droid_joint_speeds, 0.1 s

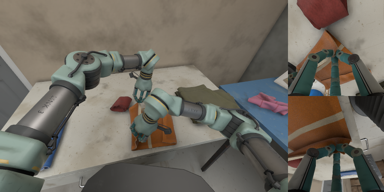R joints 67 14 -74 116 -148 111 99, 396 62 849, 6 30 -95, -77 62 15, 4, tips 0 -10 147, 9 3 147, -8 7 147. L joints 96 5 -111 56 -110 105 12, 601 80 867, -7 18 -98, 100 -5 -8, 0, tips 0 3 148, 7 -9 147, -3 -5 147. Torso joints 304. Base. Head 6 42. Camera 110 8 1345, 74 8 -67, 10 -99 0

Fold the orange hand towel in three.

[-0.26, 0.16, 0.17, 0.10, -0.09, -0.12, 0.31, 0.77, 0.000, 0.000, 0.000, 0.000, 0.000, 0.000, 0.000, 0.000, 0.000, -0.10, -0.20, -0.08, -0.10, -0.19, -0.07, 0.59, 0.70, 0.000, 0.000, 0.000, 0.000, 0.000, 0.000, 0.000, 0.000, 0.000, 0.000, 0.000, 0.000, 0.00, 0.00, 0.00]
